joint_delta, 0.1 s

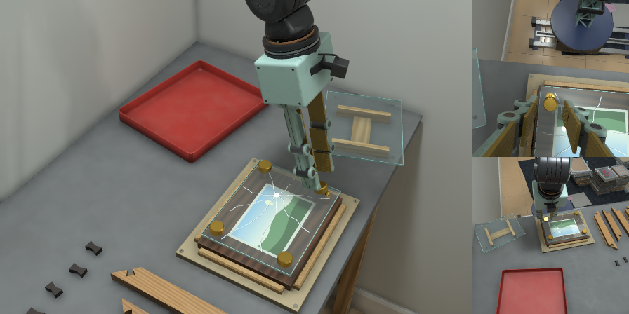R joints 17 46 101 -6 50 -9, 683 -221 100, -31 1 -95, 5 100 0, 44. Torso joints 168. Camera 456 507 808, 35 -65 -68, -87 -49 2

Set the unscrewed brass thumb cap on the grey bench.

R500502501499497500500
